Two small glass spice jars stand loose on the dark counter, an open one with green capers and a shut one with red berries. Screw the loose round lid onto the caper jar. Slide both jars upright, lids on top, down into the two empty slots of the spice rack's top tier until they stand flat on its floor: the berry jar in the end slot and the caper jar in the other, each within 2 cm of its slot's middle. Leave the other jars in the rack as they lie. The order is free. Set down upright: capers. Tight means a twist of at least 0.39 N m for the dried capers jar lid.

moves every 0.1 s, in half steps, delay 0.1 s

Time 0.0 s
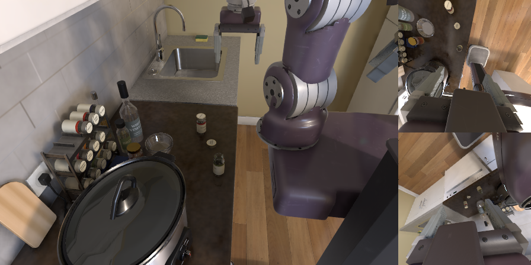C540 R609578401459590516448492415094e639482339 L524575413501600499599499486094e544481358

hold
R500502500 L502502499
R500512500e500512500 L502510499e500512500
R502522499e501526497 L500522500e500526500
R502532499e501536497 L500534500e499536498
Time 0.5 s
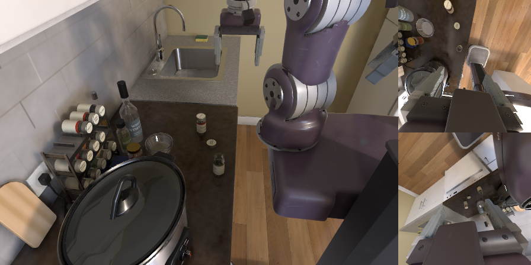C540 R609580401459590516448492415094e639483339 L524577413501600499599499486094e544482358

R500542500e499540503 L502542499e500540500
R500552500e500542509 L502550499e498542505
R502548499e500542504 L500546500e499542503
R502542499e500542500 L500542500e500542500
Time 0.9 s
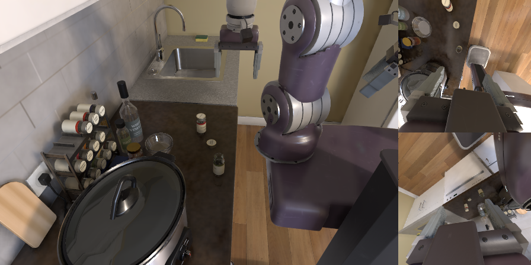C540 R609590401459590516448492415094e639492340 L524587413501600499599499486094e544491359

R502540499e500540500 L502540499e500542500
R501540497e500540500 L501540497e500540500
R501538497e501540497 L499536498e499540498
R500538500e499540498 L500538500e500540500
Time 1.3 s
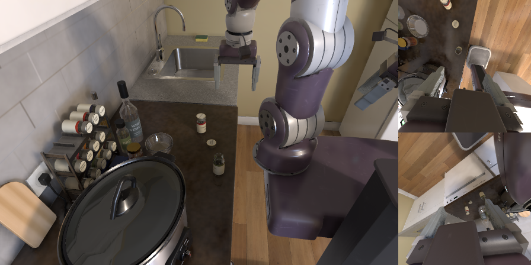C540 R609599401459590516448492415094e639501340 L524597413501600499599499486094e544500359

R500540500e500540500 L502540499e500540500
R500538500e500540500 L502538499e500540500
R502538499e499540498 L500538500e500540500
R502540499e500540500 L500540500e500540500
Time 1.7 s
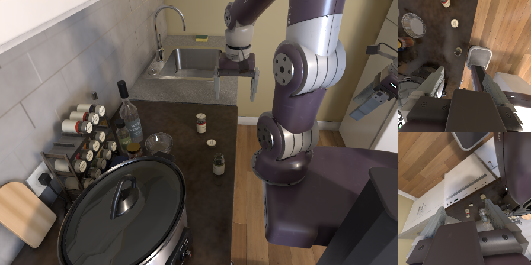C540 R609608401459590516448492415094e639510340 L524605413501600499599499486094e544509359

R502538499e500540500 L502538499e500540500
R500538500e500540500 L502538499e500540500
R500538500e500540500 L500538500e500540500
R502534499e500540496 L500534500e501540497
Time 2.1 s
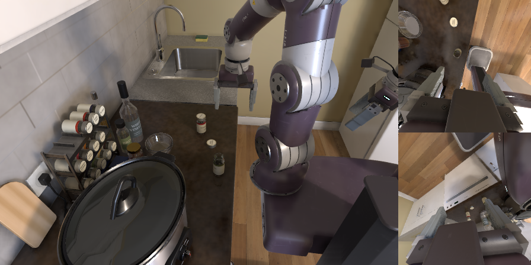C540 R609617401459590516448492415094e639519340 L524614413501600499599499486094e544518359

R502526499e501540488 L502526499e503540492
R500516500e501526493 L502514499e502526495
hold
hold
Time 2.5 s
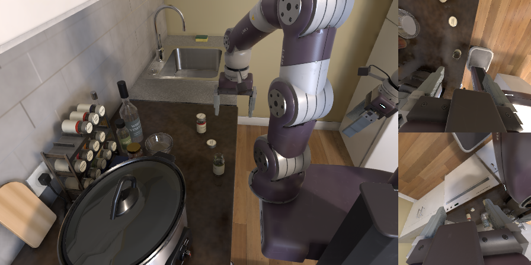C540 R609622401459590516448492415094e639526339 L524619413501600499599499486094e544526358

hold
hold
hold
L489504523505492502474
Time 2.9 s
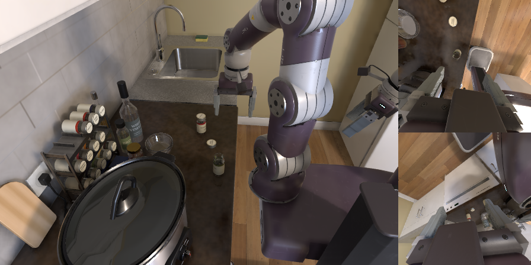C540 R609622401459590516448492415094e639526339 L524619413501600499599499486094e544525358

L475510551511484504500
L466516575515478504500
R500500500 L460522589518474505500
L458536595522474505500
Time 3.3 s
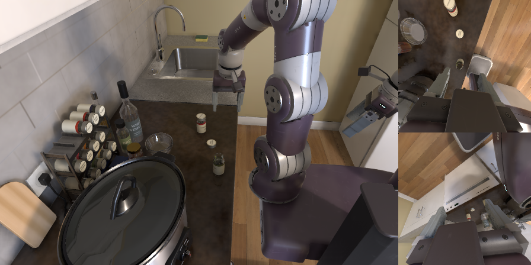C540 R609622401459590516448492415094e639526339 L519622426498600507600502499068e541526365

L459548592525474506500
L462560584527476505500
L464568579528480507500
L465572576528480507500
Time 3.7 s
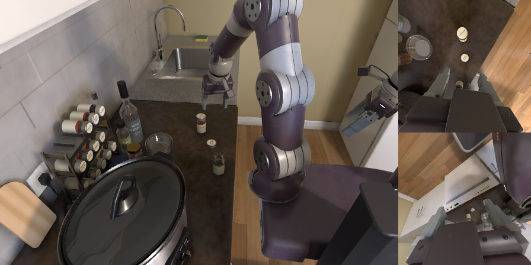C540 R609622401459590516448492415094e639526339 L510634445491597523598504518068e535531381

L466570575529480504500
L468566570528482503500
L472558564525484502500
L478544548519488502500
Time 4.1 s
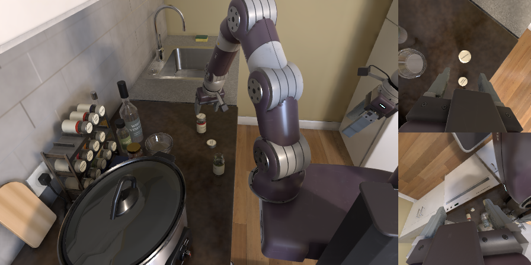C540 R609622401459590516448492415094e639526339 L502650461485591538595502533068e528541397

L486528531514492502500
L494512516
hold
hold
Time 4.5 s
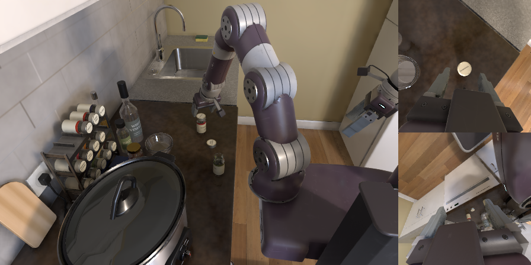C540 R609622402459590516448492415094e639526339 L499656468482588544593500537068e525547404

hold
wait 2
L501496497
hold
hold
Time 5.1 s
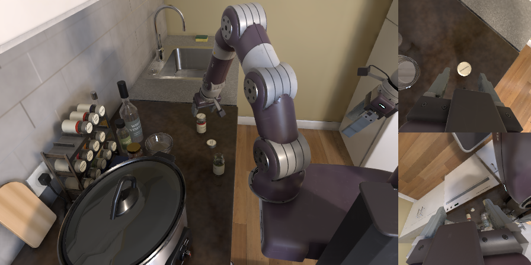C540 R609622401459590516448492415094e639526339 L499655468482588545593500537068e525547404

hold
L496520506
L492544517
L490556522
L490556522
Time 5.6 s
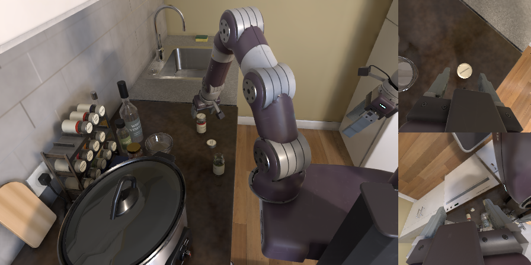C540 R609622401459590516448492415094e639526339 L498660469482588545593500537068e523551408

L491548519
L493536514
L498518505
hold
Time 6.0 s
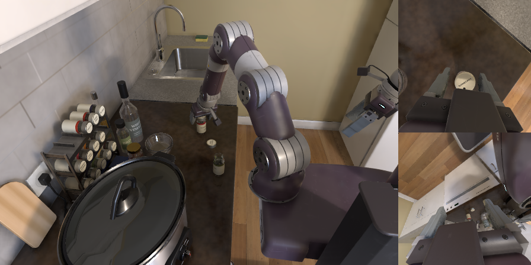C540 R609622402459590516448492415094e639526339 L496671474482588544593500537068e520561415

hold
L501496497502498499460
L502498499500498500460
L502498499500500500460
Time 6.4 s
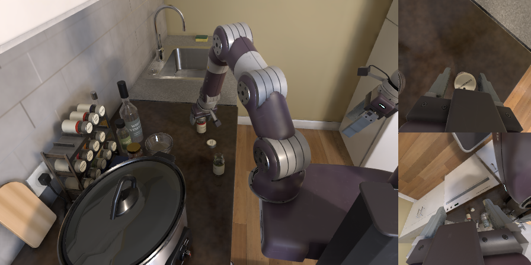C540 R609622401459590516448492415094e639526339 L496672474482587545593500538051e520561415

L501498497500500500490
L501498497500500500490
L501498497500500500490
hold
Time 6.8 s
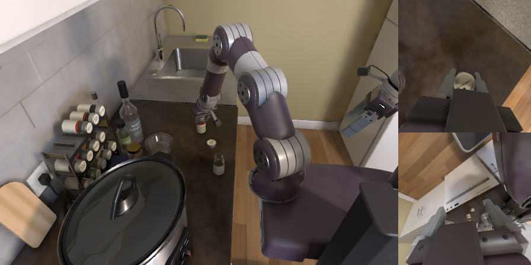C540 R609622401459590516448492415094e639526339 L496672474482588545593500538041e520561415

hold
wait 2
L501470497
L501438497
L500410496
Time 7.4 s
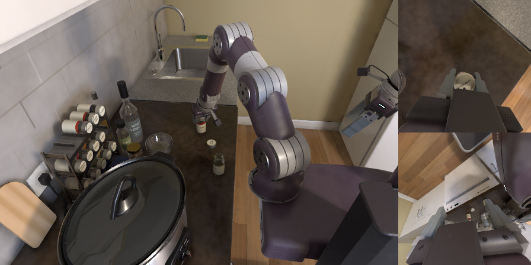C540 R609622402459590516448492415094e639526339 L496670474482588545592500538041e521560414

L498396490
R503498497 L487394477500496500500
L474400463500490500500
L460412446500486500500
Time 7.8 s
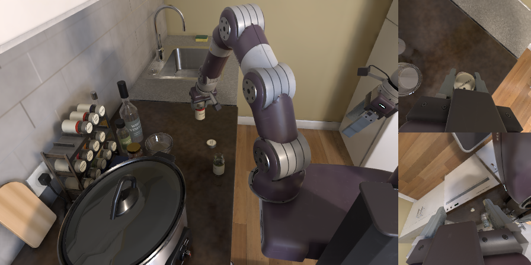C540 R609622401459590516448492415094e639526339 L495649472481587545592500539041e524546403

L448424431500482500500
L443434425500480500500
L441438421498478501500
L441438420498476501500
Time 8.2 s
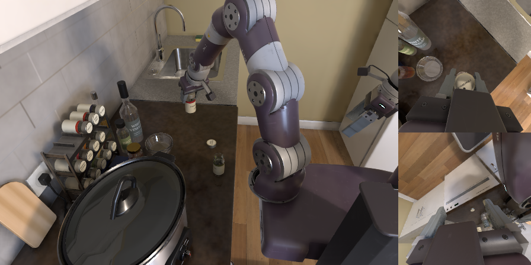C540 R609622401459590516448492415094e639526339 L485633459476587543586499550041e525536388

L439438420498476501500
L436444419498474501500
L433448421498472501500
L428454421498472501500
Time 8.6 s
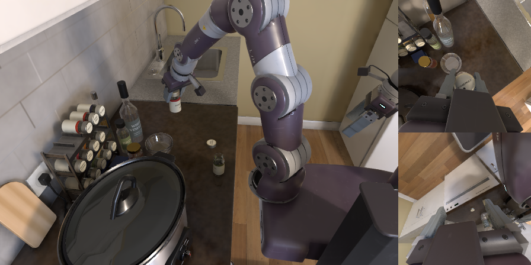C540 R609622401459590516448492415094e639526339 L471620442469587537576499565041e527531376

L424458421499472503500
L419466425499470503500
L415472427498470501500
L413478426500470500500
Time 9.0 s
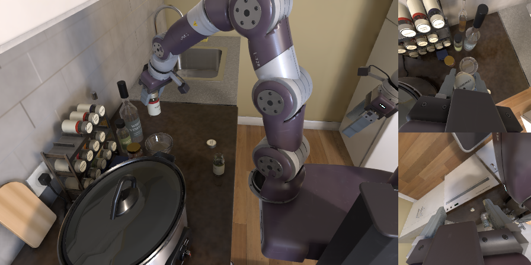C540 R609622401459590516448492415094e639526339 L454612425462588530561500579041e526530370

L411482427501470502500
L409490432499472503500
L408494435499474503500
L405496434499476503500
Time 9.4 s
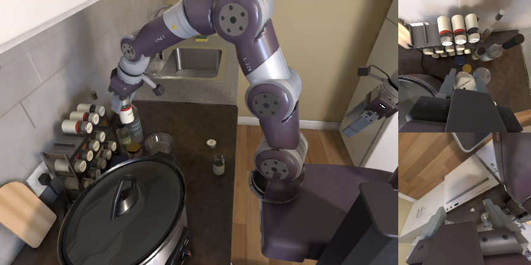C540 R609622401459590516448492415094e639526339 L435609410457588521543499590041e517532369

L408498435499476503500
L412498439499478503500
L418496443499480503500
L437496454499484503500
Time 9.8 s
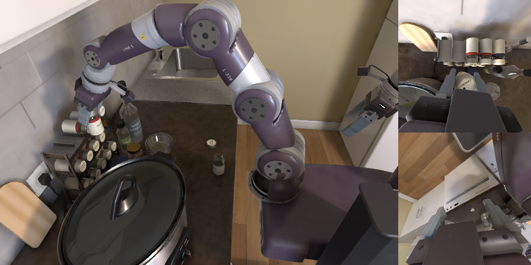C540 R609622401459590516448492415094e639526339 L414609397454588513527500596041e504538368

L459496468500490504500
L480496485
L496496495
hold
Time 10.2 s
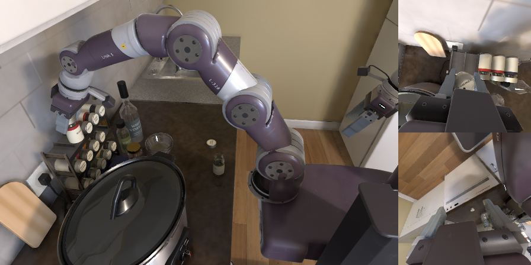C540 R609622401459590516448492415094e639526339 L404609390452587510520500598041e497542367

hold
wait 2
L503496501
hold
hold
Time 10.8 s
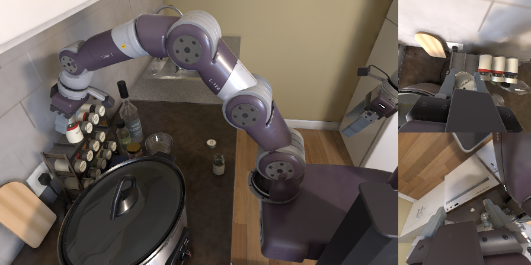C540 R609622401459590516448492415094e639526339 L404609390452587509520500598041e497542367

hold
L499510483
L492522468
L482526475502500499500
L476524491
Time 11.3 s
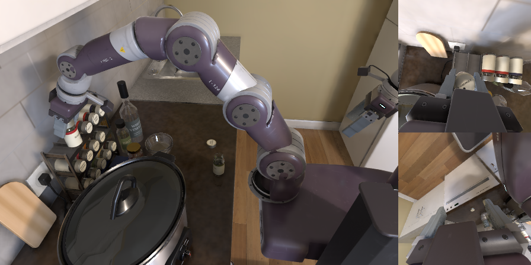C540 R609622401459590516448492415094e639526339 L403611386452587510520500598041e496543366

L472514502
L471504505
L471498505
L473498504
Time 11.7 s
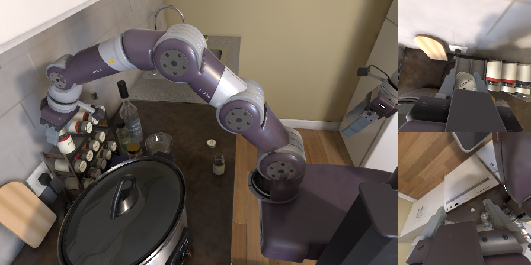C540 R609622401459590516448492415094e639526339 L396615386453588510520499598041e490548366

L473498504
L473500504
L484504503
L495506503
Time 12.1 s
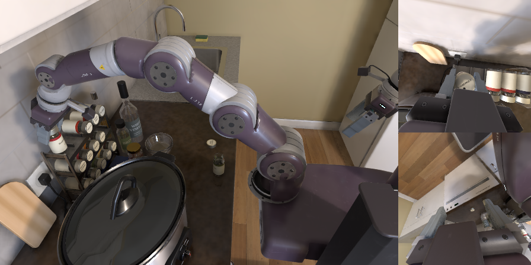C540 R609622401459590516448492415094e639526339 L390616387453588510520499598041e484554367

hold
hold
hold
hold
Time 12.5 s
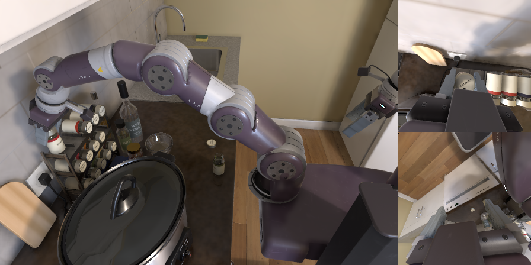C540 R609622401459590516448492415094e639526339 L389617387452587510520499598041e484555367

L502500499500500500515
hold
hold
hold
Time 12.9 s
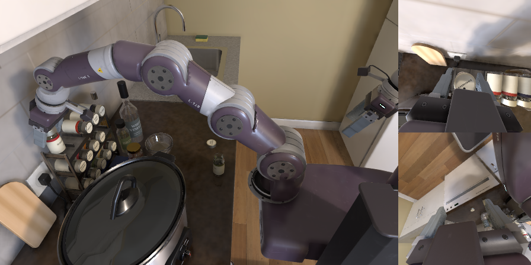C540 R609622401459590516448492415094e639526339 L388617387453587510520499598056e483556367

R503500501502498499481 L504494500
R499502503508484494500 L516474497
R497506503515468491500 L529452495500500500511
R496510506524454485500 L544442499
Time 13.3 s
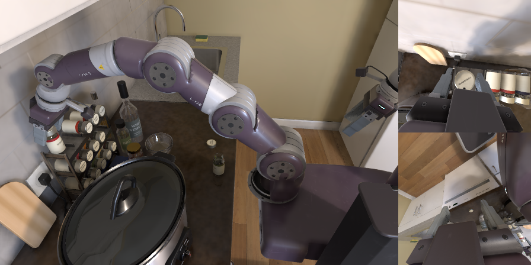C540 R608622402461591517455497411075e639526339 L390613386452587510520499598058e485554367

R493514510528444480500 L558450511499504498500
R492514510529438478500 L577474528499510498500
R491514509527436477500 L594498545500514500500
R491512509527436477500 L603508556500516500500
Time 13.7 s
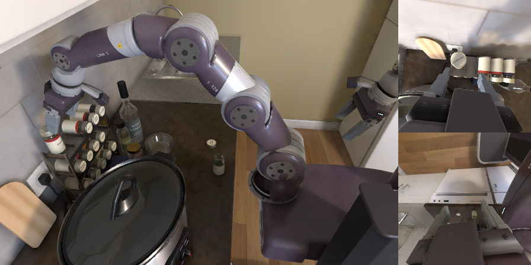C540 R606626403468593520499521402075e639527341 L404606390453587512524500597067e496543367

R492512510527436477500 L607512559499518498500
R492512510524436476500 L608518556499520498500
R491512509523436474500 L610522552499520498500
R491512509523436474500 L610528548498522496500
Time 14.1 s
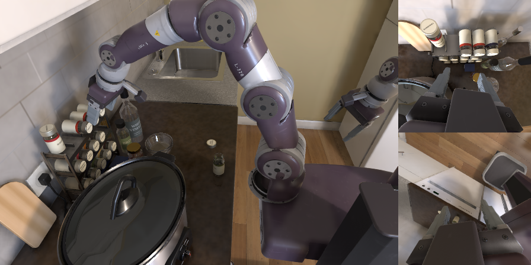C540 R604629406475594524551534421075e637527345 L427609403454587518537500593067e512534368

R489514510521436475500 L611532544500522496500
R483518515524438476500 L612540536500522496500
R477522517527442481500 L606542530498522496500
R477520517524458491500 L578532521499516498500
